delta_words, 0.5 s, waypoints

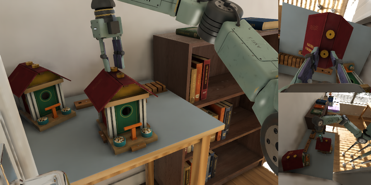R -95 199 673, 8 99 -9, -75 0 -66, 36. Base. Camera 432, -2 41 91, 100 4 0

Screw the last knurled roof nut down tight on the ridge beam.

R right 2 near 2 tipaway 4 ccw 24 tipleft 6 B500500500
